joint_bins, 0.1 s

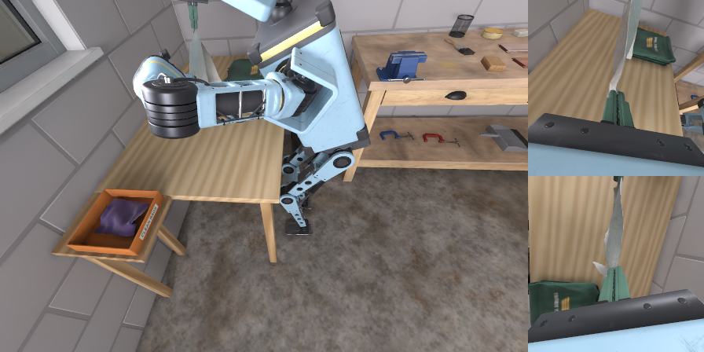R joints 147 42 -86 99 -65 95 -53, 473 -164 1205, 16 20 -96, 88 41 24, 1. L joints 144 47 -118 116 -39 30 -47, 465 57 1063, 8 -80 -59, -100 -9 -1, 2. Torso joints 414. Base. Camera 49 820 1481, 14 -62 -77, -99 -12 -8

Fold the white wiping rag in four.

127 129 127 133 130 126 141 0 135 131 127 129 127 139 131 1 128 128 128 128
